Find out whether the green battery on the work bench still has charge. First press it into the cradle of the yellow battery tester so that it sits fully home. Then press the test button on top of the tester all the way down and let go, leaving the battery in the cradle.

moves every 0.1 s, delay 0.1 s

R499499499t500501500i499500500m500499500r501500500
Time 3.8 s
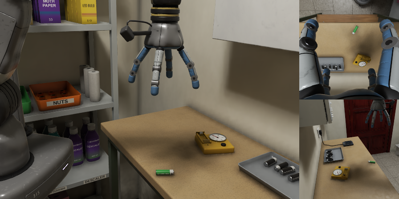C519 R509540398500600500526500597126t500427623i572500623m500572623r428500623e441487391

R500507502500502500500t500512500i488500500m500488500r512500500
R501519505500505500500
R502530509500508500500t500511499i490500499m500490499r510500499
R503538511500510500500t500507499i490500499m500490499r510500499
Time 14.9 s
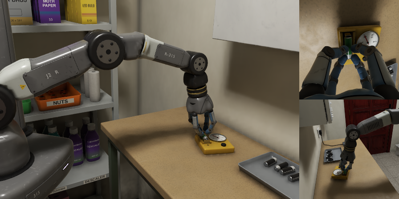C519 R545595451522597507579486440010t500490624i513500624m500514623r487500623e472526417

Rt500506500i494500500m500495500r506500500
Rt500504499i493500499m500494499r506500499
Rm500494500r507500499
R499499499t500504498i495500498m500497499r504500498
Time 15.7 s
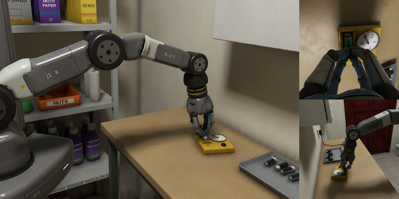C519 R545595451522597507579486440000t500495624i508500625m500507623r492500624e472526417

R499508500
R499509500i492500496r507500496
R498508499
hold
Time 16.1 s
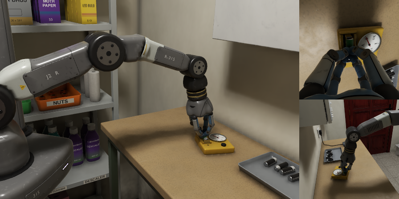C519 R545597451523597507579486440000t500495624i507500624m500507623r492500624e472527417

R499508499t500505496i493500496
R499508499499500502500
Rt500505497
Ri494500497
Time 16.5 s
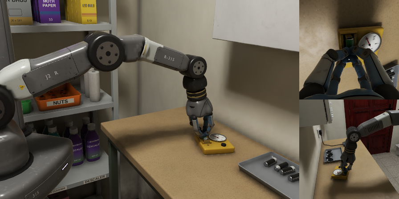C519 R545597451523597507579486440000t500495623i507500623m500507623r492500624e472527417

Rr506500496
R500504498500500500500t500505497
R503497496500500499500r506500497
R510491491501500497500t500504497
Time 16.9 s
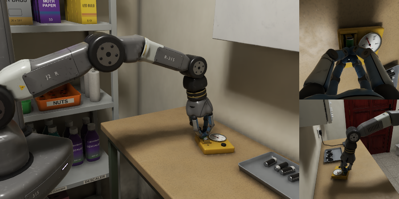C519 R545597451523597507579486440000t500495624i508500623m500507623r492500623e472527417

R518487487502500496500
R522489484503500495500
R523495483503499495500i494500497
R521501485502500495500
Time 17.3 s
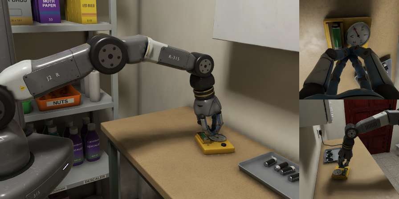C519 R552594447528596509578483440000t500494623i508500624m500507623r492500624e474528414

R516507489502500495500
R509510493r506500497
R502510497
R499509499
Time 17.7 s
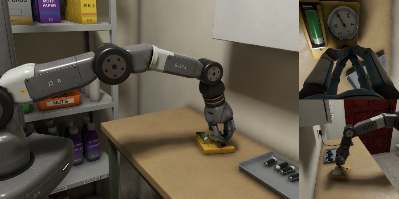C519 R560597442533594512577480440000t500494623i508500624m500507623r492500624e477534411

R497509499
R496507498
Rt500506497i491500495m500492496r508500496
Rt500510494i485500491m500487492r514500492
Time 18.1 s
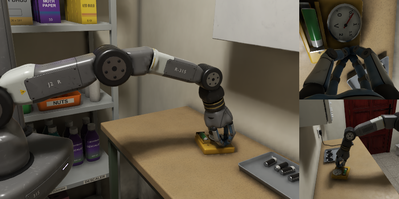C519 R560600442534593512577480440000t500495623i508500624m500507623r493500623e477534411

Rt500513493i481500489m500483490r517500490
Ri481500489m500484490
R498498499t500506498i488500494m500490495r511500495
R497486499t500477507i518500505m500520506r481500506
